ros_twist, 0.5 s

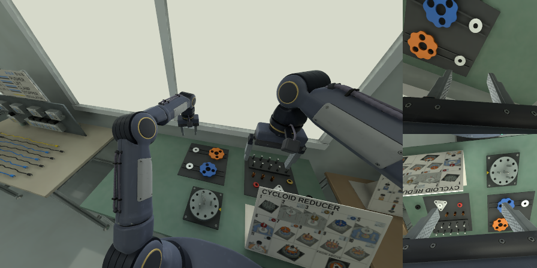R 362 -108 429, 0 0 -100, 0 100 0, 110. L 623 244 250, 10 4 -99, -34 94 0, 61. Base. Camera 55 22 762, 73 19 -65, 25 -97 0

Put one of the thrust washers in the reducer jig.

right_twist: {linear: {x: 0.000, y: 0.000, z: 0.000}, angular: {x: 0.00, y: 0.00, z: 0.00}}
right_gripper: {position: 0.110}
left_twist: {linear: {x: 0.126, y: -0.015, z: -0.187}, angular: {x: 0.04, y: -0.05, z: 0.15}}
left_gripper: {position: 0.061}
cmd_vel: {linear: {x: 0.000, y: 0.000}, angular: {z: 0.000}}
